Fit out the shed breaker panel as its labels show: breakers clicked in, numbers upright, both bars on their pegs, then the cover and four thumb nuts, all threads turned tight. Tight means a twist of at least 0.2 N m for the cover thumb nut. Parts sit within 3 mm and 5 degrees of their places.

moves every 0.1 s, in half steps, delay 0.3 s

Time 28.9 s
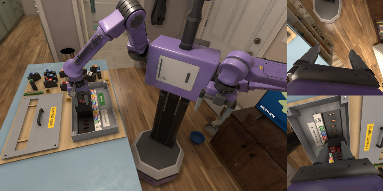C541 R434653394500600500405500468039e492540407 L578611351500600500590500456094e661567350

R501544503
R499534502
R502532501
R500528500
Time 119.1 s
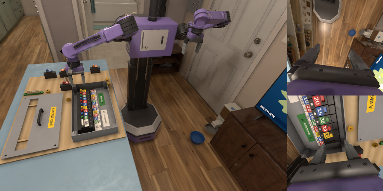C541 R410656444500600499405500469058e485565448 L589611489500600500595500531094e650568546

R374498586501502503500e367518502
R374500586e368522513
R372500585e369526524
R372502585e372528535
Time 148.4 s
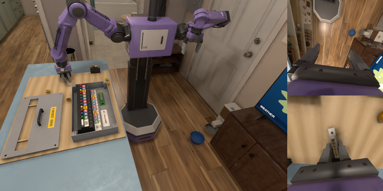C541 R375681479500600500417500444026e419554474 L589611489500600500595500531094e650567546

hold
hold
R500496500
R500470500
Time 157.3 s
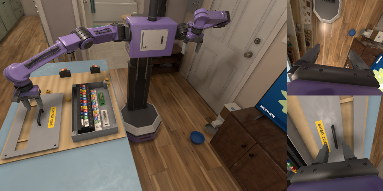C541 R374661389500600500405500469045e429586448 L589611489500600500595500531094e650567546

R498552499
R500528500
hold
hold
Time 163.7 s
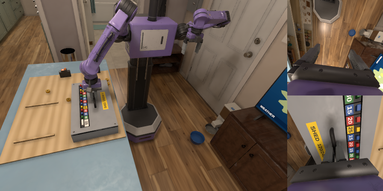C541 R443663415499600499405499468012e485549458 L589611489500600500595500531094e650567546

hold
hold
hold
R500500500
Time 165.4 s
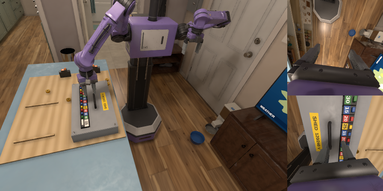C541 R435653418499600499419499442041e481543463 L590611489500600500595500531094e650567546

R371508543501376503500
R378518541501384503500
R406538531499410502500
R441552519500444500500
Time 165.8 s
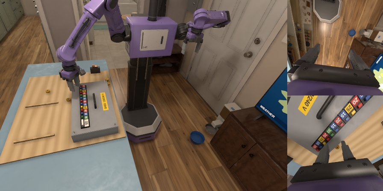C541 R412652425500600500480500402041e460539465 L589611489500600500595500531094e650567546

R474544509500474500500
hold
R500504500
R502498501499500502500
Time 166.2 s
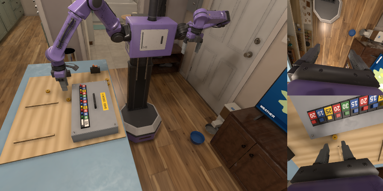C541 R396659431501600499529499404041e441542469 L589611489500600500595500531094e650567546

hold
hold
hold
hold
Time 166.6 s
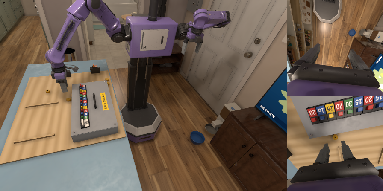C541 R396660431500600500532500405041e439544468 L589611489500600500595500531094e650567546

hold
hold
R498510499500484500500
R499526497500470500500
R499554497500462500500
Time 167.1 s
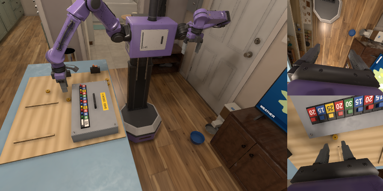C541 R396660431500600500532500405041e439543468 L589611489500600500595500531094e650567546

R499578497500466500500
R499592497500476500500
R498592499
R500576500
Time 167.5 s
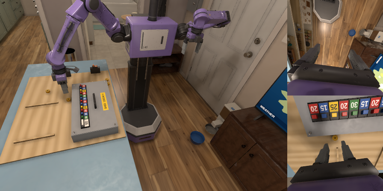C541 R396664431500600500544500410041e436545467 L589611489500600500595500531094e650567546

R502554501
R500528500
R500512500
hold
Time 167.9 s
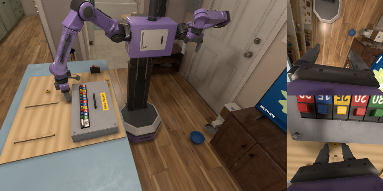C541 R396680430500600500554500416041e430555463 L589611489500600500595500531094e650567546

R502500501500500500460
hold
hold
hold
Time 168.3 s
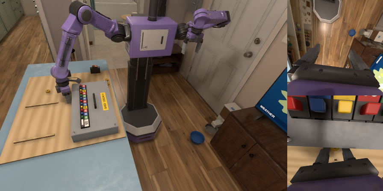C541 R396684430500600500553500416041e428558461 L589611489500600500595500531094e650567546

R500494500
R500470500
R500438500
R500396500
R501368503502496501500
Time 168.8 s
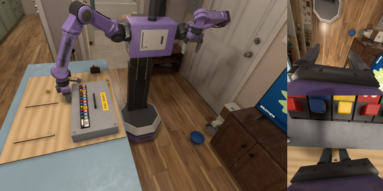C541 R396683430500600500554500416025e428558461 L589611489500600500595500531094e650567546

R503364509502474501500
R503384518502444501500e544436554
R504426527500412500500e537458535
R504466533502392501500e536478511
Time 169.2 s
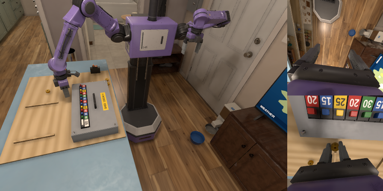C541 R396669430500600499554500416025e434548467 L589611489500600500595500531094e650567546

R506492533502382501500e527488502
R506500533502380501500e521492500
R506500535500378500500e513492504
R506500535500378500500e516492501
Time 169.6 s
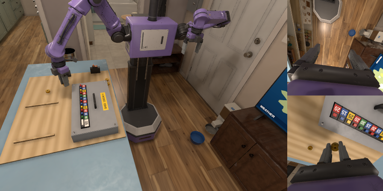C541 R396653434500600499585500447025e441539474 L589611489500600500595500531094e650567546

R506500535500378500500e516492503
R508500536502378501500e518494502
R506500535502378501500e515492505
R506498535502378501500e515492505
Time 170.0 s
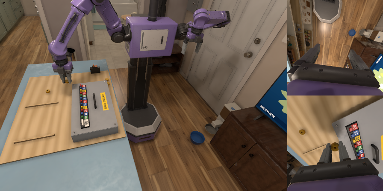C541 R397653440500600499599500517025e444537475 L589611489500600500595500531094e650567546

R506500535500378500500e513494504
R506502533500382500500e511494506
R506510527500402500500e497496510
R504516520500428500500e484498512
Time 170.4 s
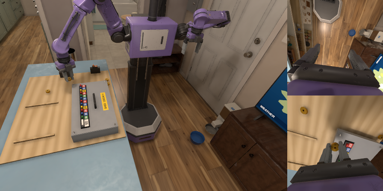C541 R399653446500600500561500579025e447536475 L589611489500600500595500531094e650567546

R503516511500458500500
hold
hold
hold
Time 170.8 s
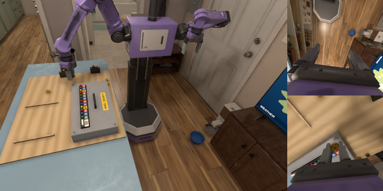C541 R400654451500600500504500600025e447535477 L589611489500600500595500531094e650567546

hold
hold
hold
hold
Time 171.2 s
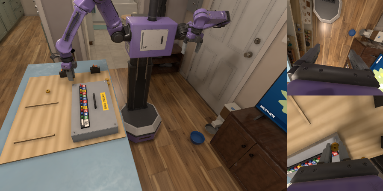C541 R400656452500600500496500600025e446535477 L589611489500600500595500531094e650567546

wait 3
R499518502
R499536502
R499546502
R500538500
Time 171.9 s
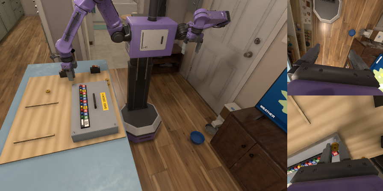C541 R400656452500600500496500600025e446535477 L589611489500600500595500531094e650567546

R500528500
R502520501
R502516501
R500516500
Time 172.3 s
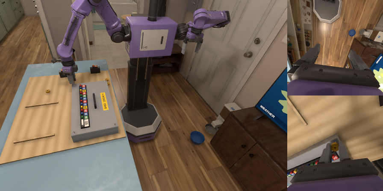C541 R400663452500600500496500600025e441538475 L589611489500600500595500531094e650567546

R500516500
R498514499
R500508500
hold
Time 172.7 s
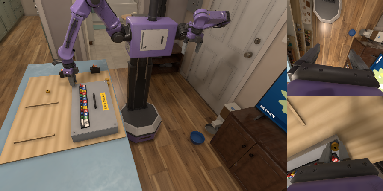C541 R400666452500600500496500600025e439540474 L589611489500600500595500531094e650567546

hold
hold
R500504500500550500500
R500504500500600500500e530512465
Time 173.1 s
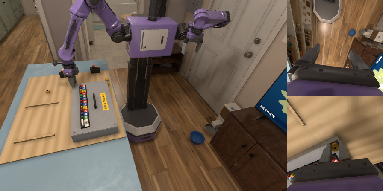C541 R400667452500600500496500600025e438540473 L589611489500600500595500531094e650567546

R500504500500640500500
R500504500500648500500
R498504499500648500500e540520454
R498504499500648500500
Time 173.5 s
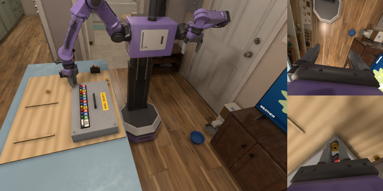C541 R400667452500600500530500595024e440541471 L589611489500600500595500531094e650567546

R498504499500650500500
R498504499500650500500e538528460
R496504499500650500500
R496504499500650500500
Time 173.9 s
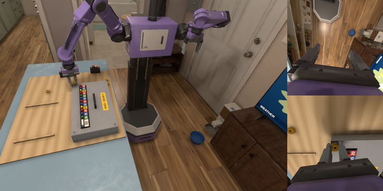C541 R400667452500600500593500537024e447544464 L589611489500600500595500531094e650567546

R496504501500650500500e529526469
R496504501500650500500
R496504501500650500500e525526474
R496504501500650500500
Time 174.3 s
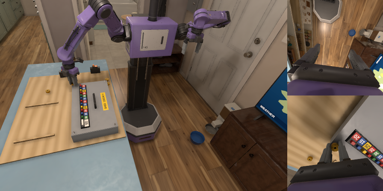C541 R400667452500600500586500450024e453548458 L589611489500600500595500531094e650567546

R496504501500650500500e519522479
R496502501500650500500
R497502501500650500500e516520484
R497502501500650500500
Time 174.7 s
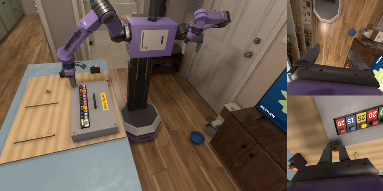C541 R400667452500600500514500401024e458552453 L589611489500600500595500531094e650567546

R497502503500650500500e514518488
R497500503499650502500
R497500503499650502500e514514490
R497500503500646500500
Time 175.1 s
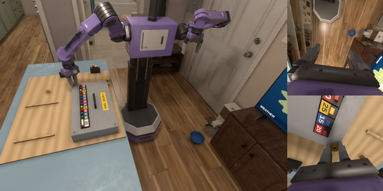C541 R400667452500600500431500427024e461555451 L589611489500600500595500531094e650567546

R499500504500632500500e511512491
R499500502500604500500
R499500504500532500500
R499500504500456500513
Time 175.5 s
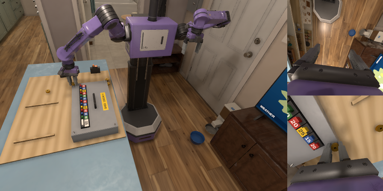C541 R400667452500600500400500507024e463557449 L589611489500600500595500531094e650567546

R499500504502394501500e497494503
R499498502500366500500
R501498498499356502500e499494504
R501498498500354500500
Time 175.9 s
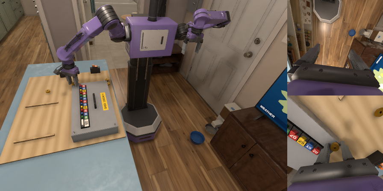C541 R400667453500600500402500520037e463557449 L589611489500600500595500531094e650567546

R501500498500354500500
R500500500500354500500e486486510
R498500499500354500500
R497500501500354500500
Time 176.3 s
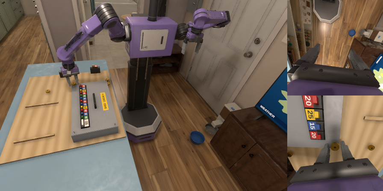C541 R400667453500600500421500438037e462556450 L589611489500600500595500531094e650567546

R500498500500354500500e485484514
R500500500500354500500
R500500500500354500500
R500500500500354500500e479480521
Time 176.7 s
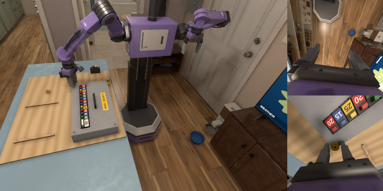C541 R399667452500600500498500400037e459553452 L589611489500600500595500531094e650567546

R500500500500354500500
R500500500499352502500
R500500500499354502500e473476527
R500500500500354500500
